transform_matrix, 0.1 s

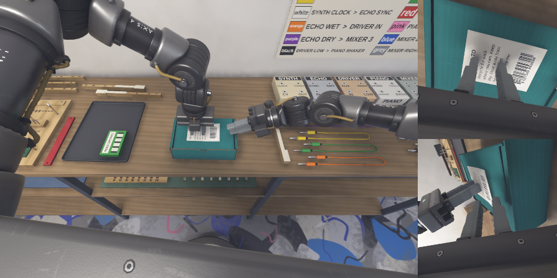R 521 -21 100, -8 90 -44, 4 -44 -90, 16. L 509 97 83, 14 1 -99, 9 -100 0, 28. Base. Head 7 55. Camera 120 9 603, 57 7 -82, 12 -99 0
right matrix: 0.996 0.042 -0.084 0.521 0.094 -0.435 0.895 -0.021 0.001 -0.899 -0.437 0.100; gripper: 0.016
left matrix: 0.986 0.091 0.137 0.509 0.090 -0.996 0.014 0.097 0.137 -0.001 -0.991 0.083; gripper: 0.028
base: 0.000 0.000 0.000
head: 0.123 0.962

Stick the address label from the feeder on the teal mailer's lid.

right matrix: 0.996 0.041 -0.085 0.522 0.095 -0.435 0.895 -0.021 0.000 -0.899 -0.437 0.098
left matrix: 0.987 0.091 0.135 0.509 0.089 -0.996 0.016 0.097 0.136 -0.004 -0.991 0.079
